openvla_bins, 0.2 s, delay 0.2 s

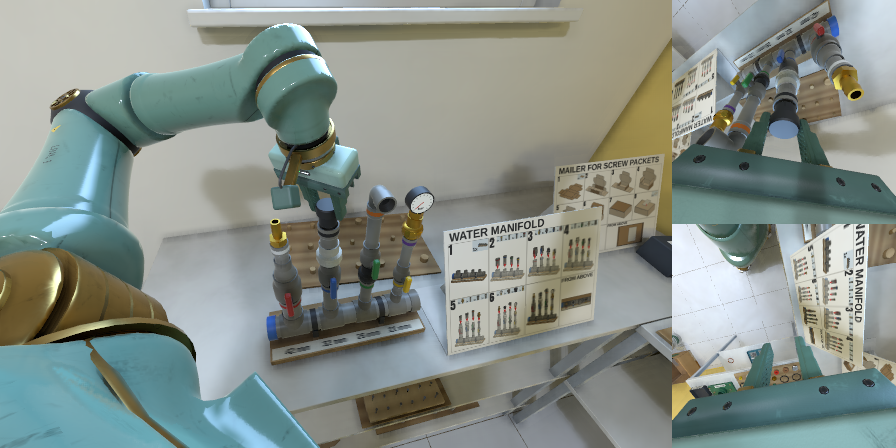R 454 -18 314, 0 77 63, -21 -62 76, 32. L -14 -28 431, 15 53 83, -88 -31 36, 38. Base. Head 41 40. Camera 641, 0 -77 -64

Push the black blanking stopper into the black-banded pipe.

128 128 128 128 128 128 74 128 136 134 128 128 128 65 128 128 128 128 128
